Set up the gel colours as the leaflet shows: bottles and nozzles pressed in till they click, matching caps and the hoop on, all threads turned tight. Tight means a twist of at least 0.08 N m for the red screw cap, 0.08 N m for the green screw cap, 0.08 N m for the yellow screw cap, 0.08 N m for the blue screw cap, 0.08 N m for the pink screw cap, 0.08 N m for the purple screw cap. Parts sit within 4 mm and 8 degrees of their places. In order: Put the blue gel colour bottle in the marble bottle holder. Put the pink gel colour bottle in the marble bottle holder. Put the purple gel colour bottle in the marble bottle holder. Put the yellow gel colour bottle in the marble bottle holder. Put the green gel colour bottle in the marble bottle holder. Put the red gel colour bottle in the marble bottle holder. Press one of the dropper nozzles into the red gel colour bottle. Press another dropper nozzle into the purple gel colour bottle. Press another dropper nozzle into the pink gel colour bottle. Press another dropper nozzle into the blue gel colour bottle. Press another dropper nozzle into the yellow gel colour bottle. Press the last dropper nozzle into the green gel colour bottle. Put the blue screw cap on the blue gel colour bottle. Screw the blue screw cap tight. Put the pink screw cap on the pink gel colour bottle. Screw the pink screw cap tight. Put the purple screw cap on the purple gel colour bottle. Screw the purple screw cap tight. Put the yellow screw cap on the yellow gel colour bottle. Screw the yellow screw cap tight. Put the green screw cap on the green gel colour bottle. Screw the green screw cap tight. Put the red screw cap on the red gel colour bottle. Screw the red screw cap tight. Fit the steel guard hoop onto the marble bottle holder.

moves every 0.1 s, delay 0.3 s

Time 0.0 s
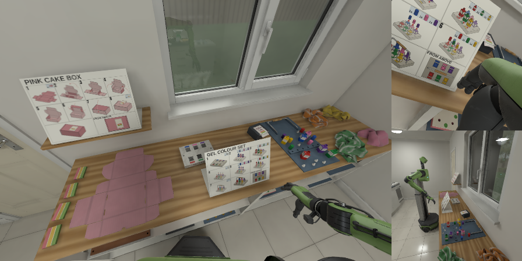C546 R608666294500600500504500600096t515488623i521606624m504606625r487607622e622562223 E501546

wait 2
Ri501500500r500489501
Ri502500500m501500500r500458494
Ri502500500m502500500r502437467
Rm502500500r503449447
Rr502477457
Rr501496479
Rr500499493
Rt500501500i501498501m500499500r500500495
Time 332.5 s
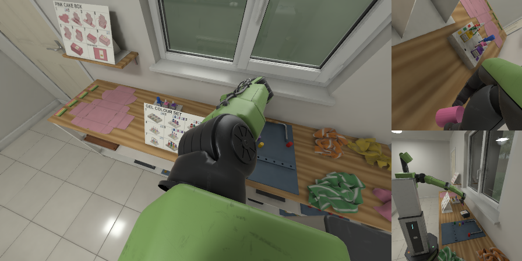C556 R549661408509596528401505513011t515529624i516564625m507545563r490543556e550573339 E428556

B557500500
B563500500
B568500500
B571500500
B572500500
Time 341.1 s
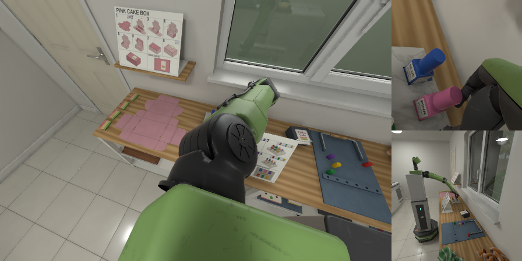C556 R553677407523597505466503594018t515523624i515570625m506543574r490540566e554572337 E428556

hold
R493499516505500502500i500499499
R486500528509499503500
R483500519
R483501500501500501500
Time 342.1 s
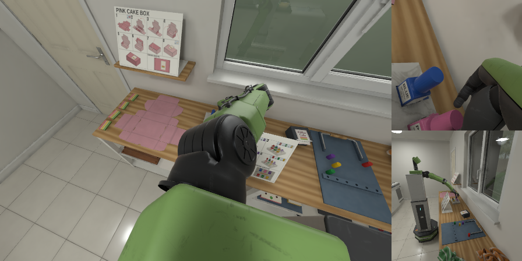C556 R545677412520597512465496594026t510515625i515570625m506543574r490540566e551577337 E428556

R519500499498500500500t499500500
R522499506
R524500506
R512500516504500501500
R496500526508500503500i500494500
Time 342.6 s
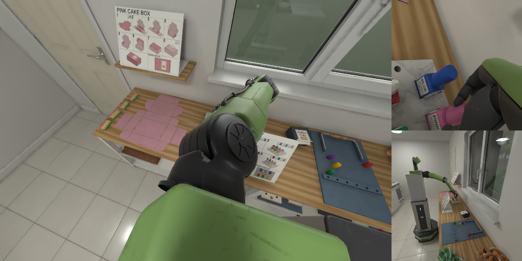C556 R548677406522597506465502594019t516525624i516574626m506543574r490540566e554572337 E428556

R484499517t500499500i500499500
R480500500501500500500
R478500494
R478500493
R489499482496500499500t507508500
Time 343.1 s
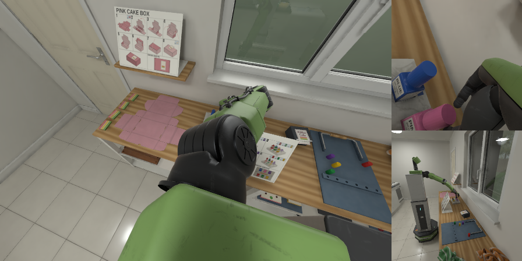C556 R549677414520597512465495594019t513522624i515570625m506543574r490540566e552577336 E428556

R502499473493501497500t506510500
R514500483t502505500
R519500500t499500500
R522499506
R523500505500500500500
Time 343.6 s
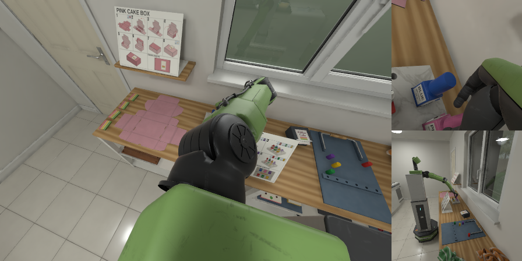C556 R545677405523597506466502594017t517524624i515570625m506543574r490540566e554570338 E428556

R511500516504500502500t499499500i499494500
R496500526508499503500i500494500
R484500517i500498500
R481500500501500500500i500500499
R479499494i500501500
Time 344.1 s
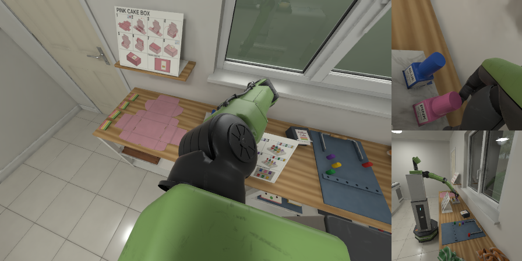C556 R552677411520597509466498594018t515523624i515571626m506543574r490540566e552578336 E428556

R478499493t505503500i500501500
R488499482496500499500t507507499
R502499473493500497500t507510499
R514500483495501497500t502504500
R519500500t499501500
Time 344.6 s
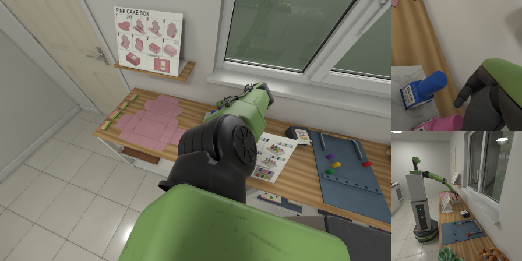C556 R543677411520597511465496594024t513518625i515570625m506543574r490540566e552574338 E428556

R522499506500500501500t498499500
R523500505
R511500516504500502500i499494499
R496500526508500503500i500494499
R484500517i500498500
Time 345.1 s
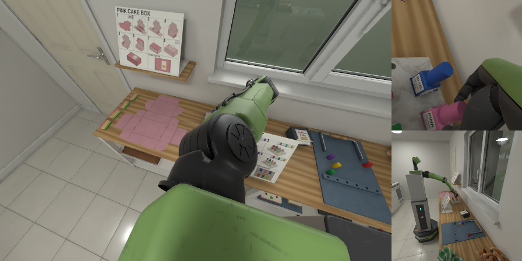C556 R551677407522597506465503594020t516524624i515575626m506543574r490540566e554572337 E428556

R481500500501500500500i500500501
R479500494i500501500
R478499493
R487499482496500499500t509506501
R499499472493500497500t511509500
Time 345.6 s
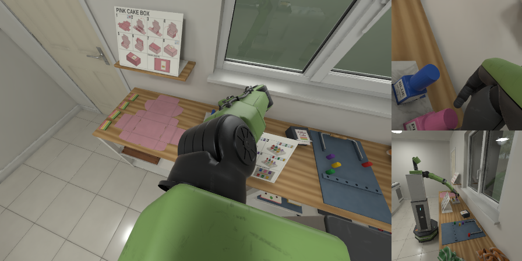C556 R547677413520597512465496594022t510520624i515570626m506543574r490540566e552577336 E428556

R512500482t504505500
R519500500t499501499
R523499506t498499500
R525499503499501500500t498499500
R518500499i500494500
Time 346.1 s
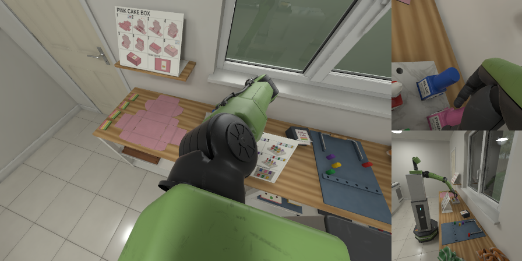C556 R546677405523597506465503594017t517524624i516571625m506543574r490540566e554571338 E428556

R508500498i500494500
Ri500498500
R498499500
hold
R498500503501500500500
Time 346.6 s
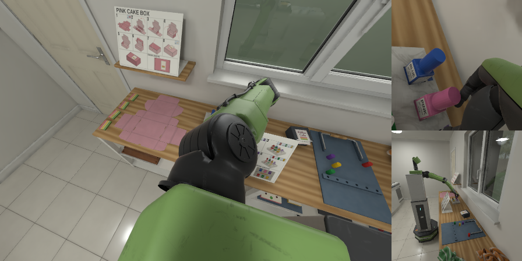C556 R554677407522597505466503594018t515523624i515570626m506543574r490540566e554573337 E428556

R494500516505499502500
R488500527509499503500
R483500518
R482500500501500500500
R479499494
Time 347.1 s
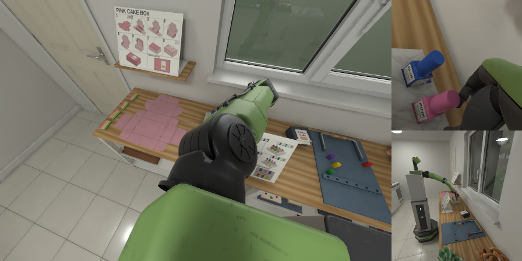C556 R552677411521597509465499594018t515523624i515570625m506543574r490540566e552578336 E428556

R478499494500500501500t506502500
R486499490498500501500t511504500
R499499487496499499500t513509500
R508500492497494495500t509510499
R512501498499489492500t501505500i500496500
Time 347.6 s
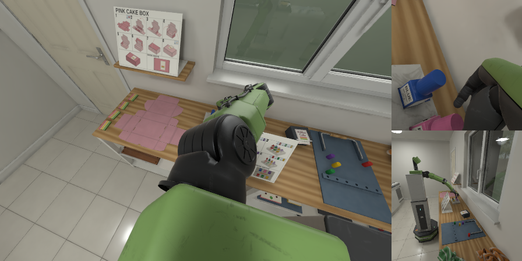C556 R544678412520597512465496594026t507515624i515570625m506543574r490540566e551576337 E428556

R509501501500491494500t497504500i500495500
Rt496498500i500495500
R500499500i500495500
Rt499502499i500498499
Rt500511498i501492497m500500499r500500498
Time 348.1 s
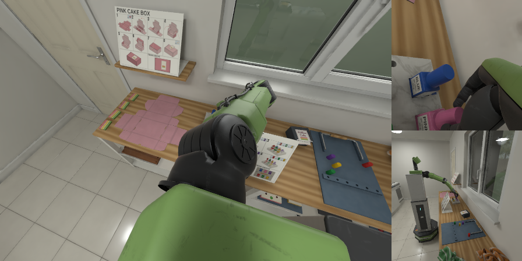C556 R547678410526596512454502589013t517526624i515566626m506543574r490540566e553575337 E428556

R500500499t501517496i502486495m500500497r500500497
Rt501519495i502484494
R500499500500502501500m500500497r500500497
R501499501499513509500t501516496i503484495m500500497r500500497
R503499501499525518500m500500497
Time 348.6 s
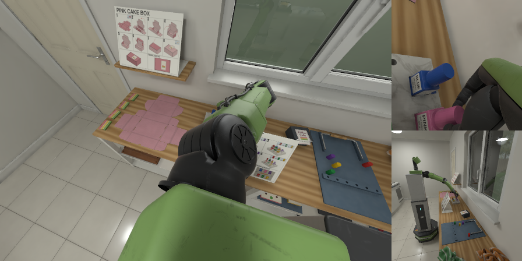C556 R547678409527596512454502589010t516528624i515563625m506543572r490541564e553574337 E428556

R504499501498532523500t502517495m500500497r500500497
R504500500498533524500
R503500500499527519500t506516496m500500497r500501497
R502500499501523513500t508516496m500500497
R502500499502526513500
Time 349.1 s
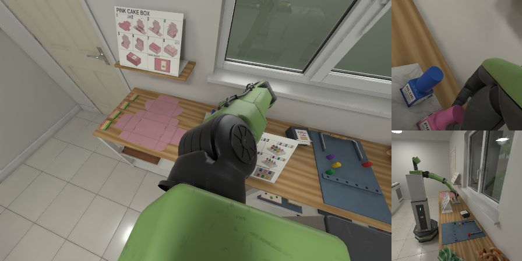C556 R548677410504600504488496599009t511529624i517563625m506543567r490541560e554575336 E428556

R502500498503531516500t510517496m500501498r500501498
R502501498504534519500
R502501497505533519500t513517495r500501499
R499500498504521513500
hold
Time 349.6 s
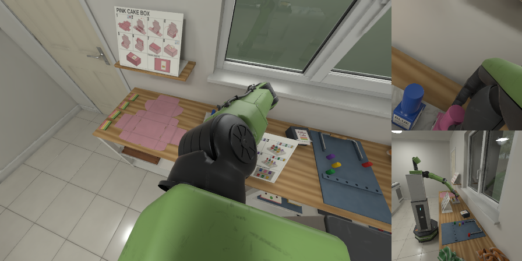C556 R548678409479597512538497592009t509529623i517563625m506544564r490542556e555576335 E428556

hold
hold
R495500502t507508499i500493498
Rt500499500i500499500
Rt500499500i500502500
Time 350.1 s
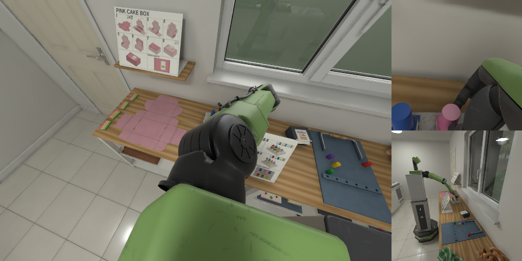C556 R549678409470593523560500580008t510530623i516562625m506544563r490543556e556576334 E428556

R496500501t501498500i500503500
Rt502497500i500503500
Rt503496500i500505500m500499503r500499502
R499499500500500500500t505495501m500500506r500499505
Rt504497501i499504500m500500506r500497506
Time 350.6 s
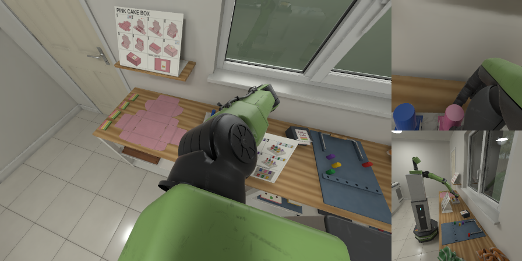C556 R548678409469592523560500580013t509527623i516565625m506544563r490543556e556576334 E428556

R501500499t503498501m500500506r500498506
Rt502500500m500499505r500499505
R500500500
Rt501500500i500501500m500500502
R499496500r500500501
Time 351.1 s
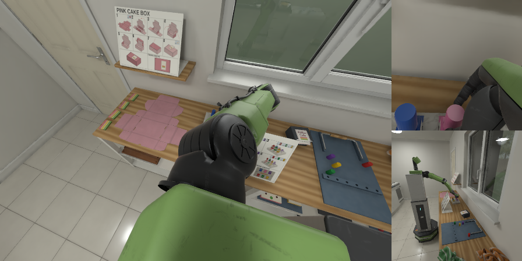C556 R548678409469592523560500580020t514522624i515571625m506543572r490540564e556576334 E428556

R499490500
R503483502500499497500t500497500i500503500m500500501
R511480506500496491500
R525480510499494488500
R540484512498493488500
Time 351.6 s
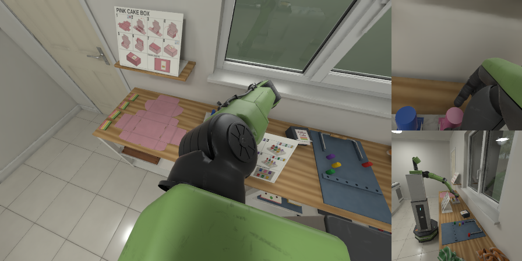C556 R549674410471593522560500580021t515522624i515572625m507543574r490540566e555571337 E428556

R551489507495493490500
R555496495493492491500
R554502484492492492500
R550506475491492494500
R547506470491492495500
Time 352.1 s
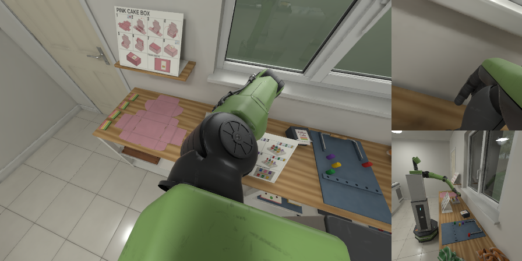C556 R570668412486598513548495587024t515519624i515574625m507543574r490540566e556566337 E428556

R545504469491492495500
R539501473493493495500
R532498479495495496500
R522498487497496497500
R510498494
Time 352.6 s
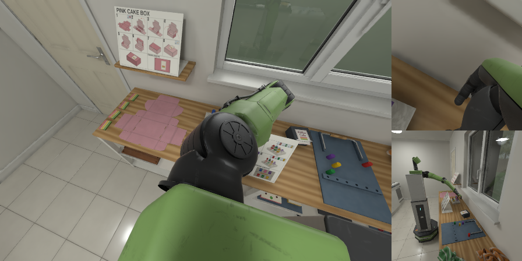C556 R594670397495600497536505593024t515519624i515574625m507543574r490540566e563571329 E428556

hold
hold
hold
hold
hold
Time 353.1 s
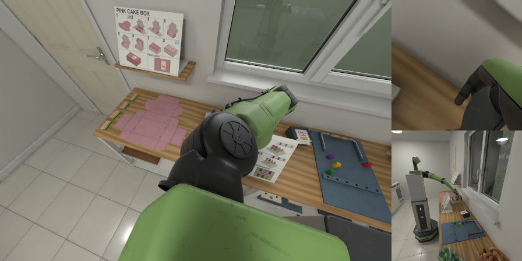C556 R600669394498600494532507594024t515519624i515574625m507543574r490540566e565572327 E428556

B495500500
B487500500
R501500499 B476500500
B467500500
B458500500
B450500500
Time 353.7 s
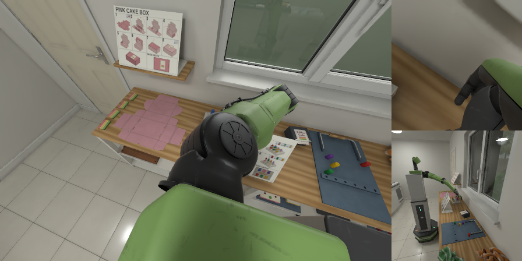C556 R600669394498600494533507594024t515519624i515574625m507543574r490540566e566572327 E428556

B442500501
B437500501
B432500501
B429500500
B428500500
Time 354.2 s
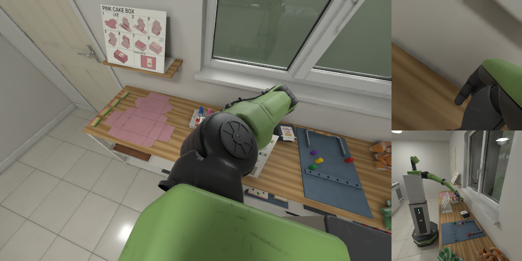C556 R600669394498600494533507594024t515519624i515574625m507543574r490540566e565572327 E428556

B427500500
B428500501
B431500501
B436500501
B440500500
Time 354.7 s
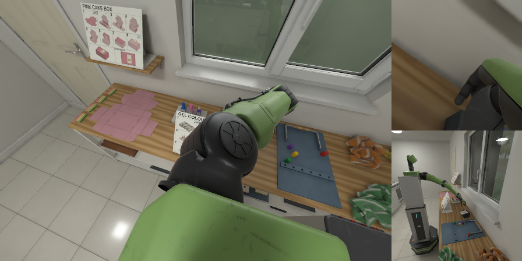C556 R600669394498600494533507594024t515519624i515574625m507543574r490540566e565572327 E428556

B446500500
B454500500
B463500500
B473500500
B482500500
